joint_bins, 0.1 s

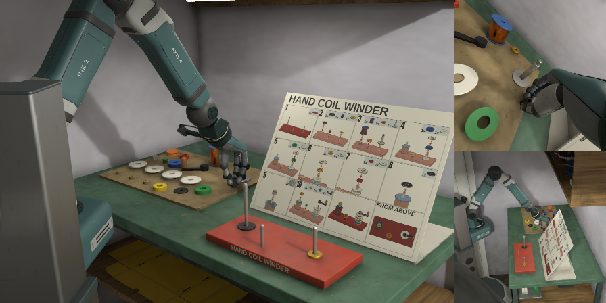R joints 37 26 120 -3 0, 489 -303 36, 0 0 -100, 80 -60 0, 7, tips 16 36 124, 24 59 125, 6 58 126. Torso joints 608. Base. Camera -767 -462 495, 95 13 -29, 13 -99 -4

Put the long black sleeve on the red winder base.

130 120 128 136 127 0 128 128 128 128 128 128 128 128 128 128 128 128 128
